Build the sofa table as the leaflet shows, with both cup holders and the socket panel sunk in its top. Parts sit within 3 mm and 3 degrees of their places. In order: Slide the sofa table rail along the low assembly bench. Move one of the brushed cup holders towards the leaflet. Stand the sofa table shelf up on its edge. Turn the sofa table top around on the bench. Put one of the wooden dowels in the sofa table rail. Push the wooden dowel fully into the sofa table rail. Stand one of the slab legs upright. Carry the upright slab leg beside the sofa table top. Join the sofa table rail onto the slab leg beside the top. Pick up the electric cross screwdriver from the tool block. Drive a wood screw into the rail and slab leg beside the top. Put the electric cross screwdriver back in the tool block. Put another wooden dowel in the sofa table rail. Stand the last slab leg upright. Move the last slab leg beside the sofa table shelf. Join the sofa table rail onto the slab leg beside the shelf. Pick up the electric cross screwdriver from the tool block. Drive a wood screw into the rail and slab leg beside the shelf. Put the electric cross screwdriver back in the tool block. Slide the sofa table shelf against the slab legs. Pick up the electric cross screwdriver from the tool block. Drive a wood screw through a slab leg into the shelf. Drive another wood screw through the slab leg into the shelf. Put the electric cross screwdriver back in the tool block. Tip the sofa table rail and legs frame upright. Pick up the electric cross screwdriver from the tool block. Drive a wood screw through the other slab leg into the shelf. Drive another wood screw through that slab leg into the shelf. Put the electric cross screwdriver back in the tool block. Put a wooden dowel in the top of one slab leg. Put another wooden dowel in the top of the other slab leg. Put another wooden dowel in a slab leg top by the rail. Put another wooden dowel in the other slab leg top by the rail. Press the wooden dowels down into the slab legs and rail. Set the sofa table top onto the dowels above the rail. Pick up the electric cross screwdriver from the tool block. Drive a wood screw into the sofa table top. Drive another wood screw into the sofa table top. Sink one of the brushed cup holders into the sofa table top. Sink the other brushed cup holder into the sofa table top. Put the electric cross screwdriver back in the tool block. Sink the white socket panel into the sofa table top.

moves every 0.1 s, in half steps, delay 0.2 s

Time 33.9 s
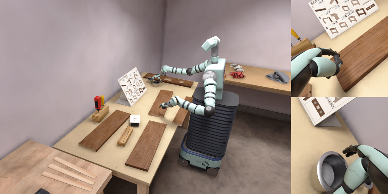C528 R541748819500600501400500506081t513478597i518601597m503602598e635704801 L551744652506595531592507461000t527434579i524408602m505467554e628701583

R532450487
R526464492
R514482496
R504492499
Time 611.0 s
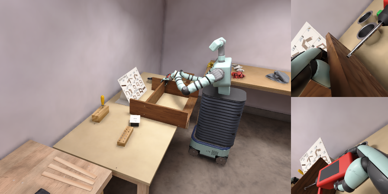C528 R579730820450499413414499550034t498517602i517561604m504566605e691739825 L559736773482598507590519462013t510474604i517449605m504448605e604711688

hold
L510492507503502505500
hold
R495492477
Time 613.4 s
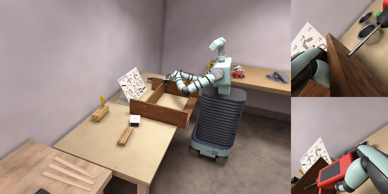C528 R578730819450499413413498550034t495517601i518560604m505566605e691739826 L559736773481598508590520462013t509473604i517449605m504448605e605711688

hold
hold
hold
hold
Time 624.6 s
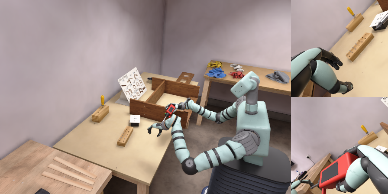C528 R551701583451499413413500549033t493518601i519560605m507566606e662732606 L518715524482598509590520462042t513488604i517433605m504434605e564701445

B500537500
B500533500
B500528500
B500522500
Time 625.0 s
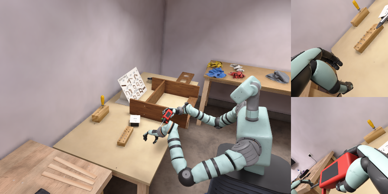C528 R544701566451499413413500549033t493518601i519560605m507566606e655732589 L511715507482598509590520462042t513488604i517433605m504434605e557701427

B500517500
B500512500
B500507500
B502503500
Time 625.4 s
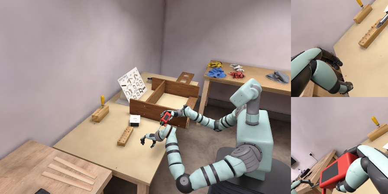C528 R541701558451499413413500549033t493518601i519560605m507566606e650732579 L508715499482598509590520462042t513488604i517433605m504434605e552701418

B507505500
B515511501
B525517501
B533522500
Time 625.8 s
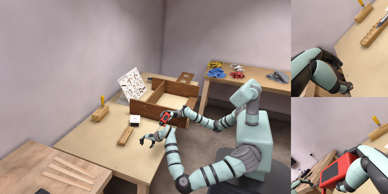C528 R539701557451498413413499549033t493518601i519560605m507566606e648732577 L505714498481598509590521462042t513488604i517433605m504434605e550701416

B540527500
B545532501
B549535501
B552536501
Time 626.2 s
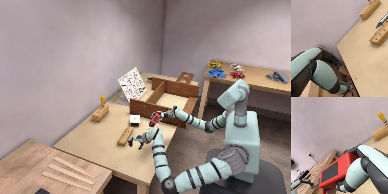C528 R522701553451499413413500549033t493518601i519560605m507566606e631732574 L489715494482598509590520462042t513488604i517433605m504434605e533701412

B553537501
B552536501
B550534500
B546531500
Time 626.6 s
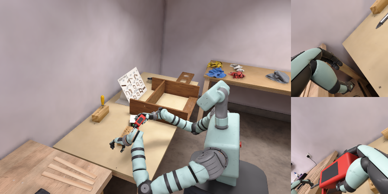C528 R490701546452499413412500548033t493518601i519560605m507566606e603732568 L458715487482598509590520462042t513488604i517433605m504434605e506701406

B539527501
B532523501
B525518500
B516511500
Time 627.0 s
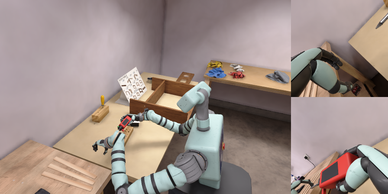C528 R467702541452499412412500548033t493518601i519560605m507566606e579732563 L434715482482598509591520463042t513488604i517433605m504434605e482701401

hold
hold
hold
hold
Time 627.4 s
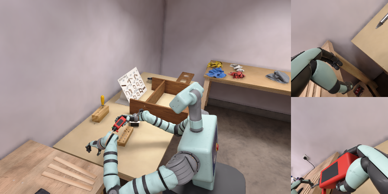C528 R460701539452499412412500548033t493518601i519560605m507566606e570732561 L428715480482598509591520463042t513488604i517433605m504434605e473701399

hold
hold
hold
hold
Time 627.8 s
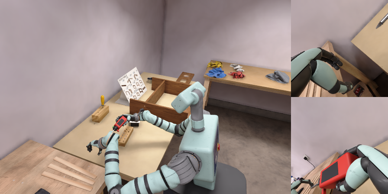C528 R461701539452499412412500548033t493518601i519560605m507566606e570732561 L428715481482598509591520463042t513488604i517433605m504434605e474701399

R504494499504500499500
R502496501509498499500
R499498504514496496500
R498498506520496496500
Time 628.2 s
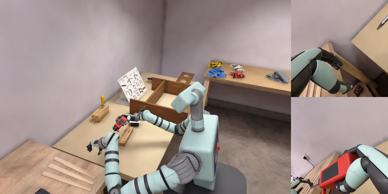C528 R461701540452501412412499548033t493518601i519560605m507566606e570732561 L428715481481598509590520463042t513488604i517433605m504434605e473701399

R499498508527496494500
R499498510532494491500
R498498512535494490500
R499498515535496490500
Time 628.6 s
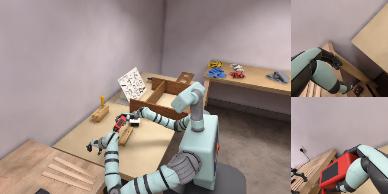C528 R460703541455519412411495544033t493518601i519560605m507566606e569727566 L428715481482598509591520463042t513488604i517433605m504434605e474701399

R501496517535496490500
R501498517535496490500
R500498521535498490500
R500496521535500488500
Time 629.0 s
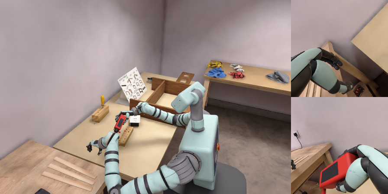C528 R460704545461545419408491539033t493518601i519560605m507566606e567719574 L428715481482598509591520463042t513488604i517433605m504434605e474701399

R501494521535500488500e482462517
R503496524536500486500e481464515
R502496526534502486500
R502494528534502486500
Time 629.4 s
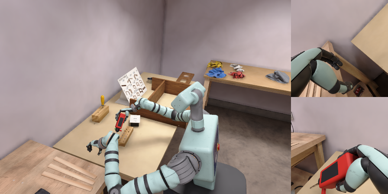C528 R460706551467568435407489535033t493518601i519560605m507566606e564710579 L428715481481598509591520463042t513488604i517433605m504434605e474701399

R503492528534502486500
R505490529534504486500
R507488530534506486500
R507488530532506485500
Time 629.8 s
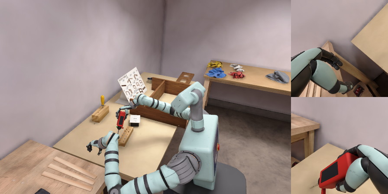C528 R460706558475586455407490534033t493518601i519560605m507566606e561701583 L428715481482598509591520463042t513488604i517433605m504434605e473701399

R507488530533506483500
R509486532531506483500
R508486528526506485500
R508488521522506490500
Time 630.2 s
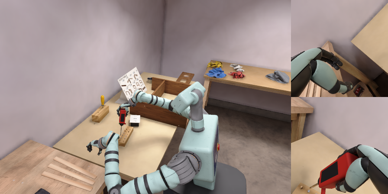C528 R462705566485597480407493537033t494518601i519560605m507566606e558693585 L428715481481598509591520463042t513488604i517433605m504434605e474701399

R506488514517504493500
R504490508510502495500
hold
R504494499
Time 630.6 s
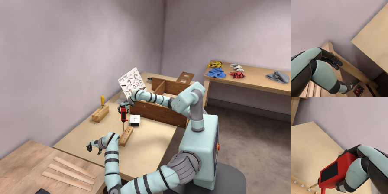C528 R463704572492599494408494539033t494518601i519560605m507566606e556687585 L428715481481598509591520463042t513488604i517433605m504434605e474701399

hold
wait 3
R501496496
hold
hold
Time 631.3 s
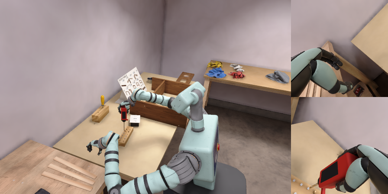C528 R463704572492600495408495539033t494518601i519560605m507566606e556687585 L428715481482598509591520463042t513488604i517433605m504434605e474701399

hold
R501498496503500499500
R501502496
R501506496502500501500
R501510496
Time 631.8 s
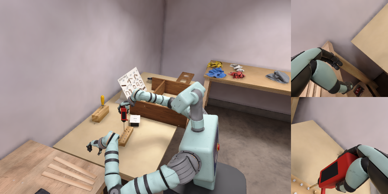C528 R463704572493600496408495539033t494518601i519560605m507566606e555687585 L428715481481598509590520463042t513488604i517433605m504434605e474701399

R501508498502500501500
R501504498
hold
hold
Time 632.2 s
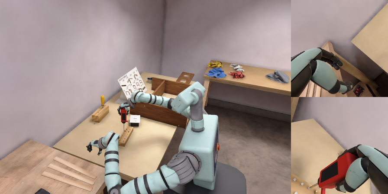C528 R463707571492600497408494539033t494518601i519560605m507566606e555689585 L428715481482598509591520463042t513488604i517433605m504434605e474701399

R503494497
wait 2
R503496499
R503498499
R503500499
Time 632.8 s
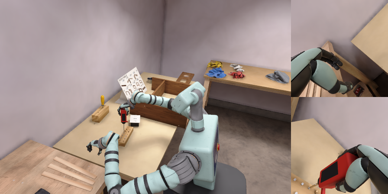C528 R463708571492600497408494539033t494518601i519560605m507566606e555689585 L428715481482598509591520463042t513488604i517433605m504434605e474701399

R503500499502500501500
R503500499
R503502497
hold
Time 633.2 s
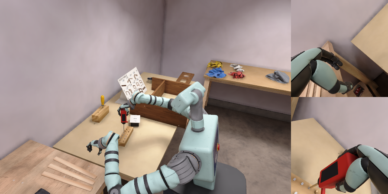C528 R463709571492600498408494539033t494518601i519560605m507566606e556689585 L428715481482598509591520463042t513488604i517433605m504434605e474701399

R501500498
hold
hold
R503498499
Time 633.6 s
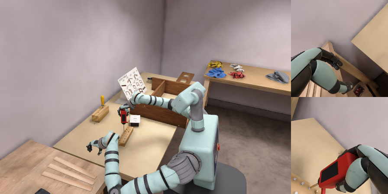C528 R463710571492600498408493539033t493518601i519560605m507566606e556690585 L428715481481598509590520463042t513488604i517433605m504434605e474701399

R503494499
R503488499
R503478499
R503470499
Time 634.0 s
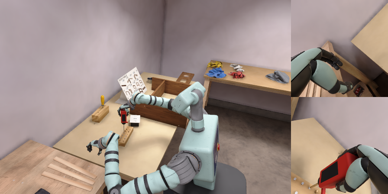C528 R463710571492600498408494539033t494518601i519560605m507566606e556690585 L428715481482598509591520463042t513488604i517433605m504434605e474701399

R503466497
R503464497
R503464499
R501460498
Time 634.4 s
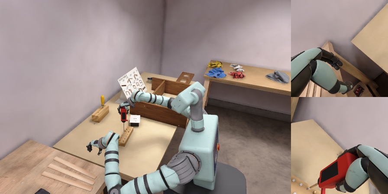C528 R463704571492600498408494539033t494518601i519560605m507566606e555687585 L428715481481598509590520463042t513488604i517433605m504434605e473701399

R503454499
R503450499
R503458499
R503470497
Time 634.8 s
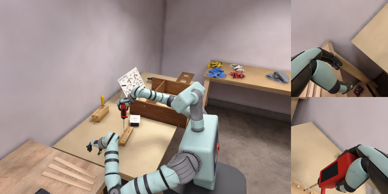C528 R463696571492600498408494539033t494518601i519560605m507566606e554683585 L428715481482598509591520463042t513488604i517433605m504434605e474701399

R503482497
hold
Rm498488498
hold
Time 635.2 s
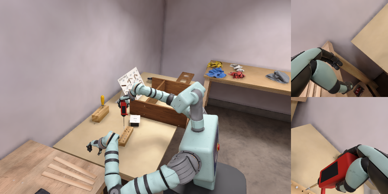C528 R463691571492600498408494539033t494518601i519560605m507566606e552680585 L428715481482598509591520463042t513488604i517433605m504434605e474701399

R503492497 L503496497
R509486492 L505490491
R518480485501500503500 L509482484
R531466474503500503500 L515470473501500503500
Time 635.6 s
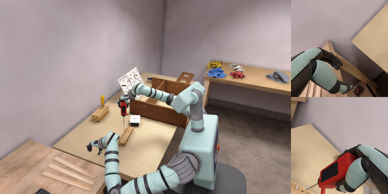C528 R463691571492600498408494539033t494518601i519560605m506566606e552679585 L428715481482598509590520463042t513488604i517433605m504434605e474701399

R543454465505500504500 L522460463
R554442457506502506500e516474509 L529450450499500502500
R563432447506500508500 L531442443501500504500
R568428444506500506500 L532438441
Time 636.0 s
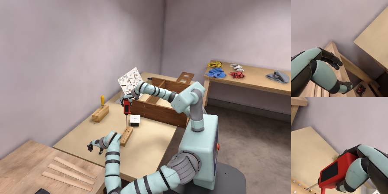C528 R470684565489599501409490539033t494518601i519560605m506566606e556676587 L432708474480598509590522463042t513488604i517433605m504434605e474699394

R566432446507500504500 L532438441499500502500
R557440453507500504500 L527446448499500502500
R546450462505500504500 L522456459499500502500
R534462473501500503500 L516468471
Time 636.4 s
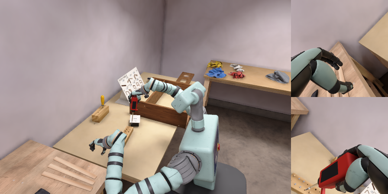C528 R484670554483598506410482539033t494518601i519560605m506566606e561665589 L438695461477597510589525463042t513488604i517433605m504434605e475692382

R523474482501500503500 L512480483500500500500
R511486491 L507488492
R505492497
hold
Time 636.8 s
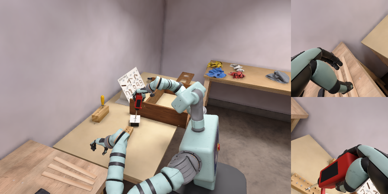C528 R490664549480598508410478538033t494518601i519560605m506566606e563657589 L441690456476597510589526463042t513488604i517433605m504434605e476686376

hold
hold
B500498500
B500494500
B500491500
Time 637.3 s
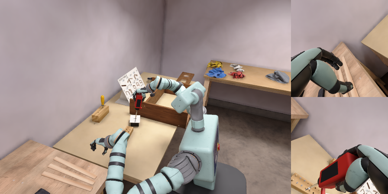C528 R490664549480598508410479538033t494518601i519560605m506566606e563656589 L441689456476597510589526463042t513488604i517433605m504434605e476686376

B500487500
L504496501 B500482500
B500478500
B499475500
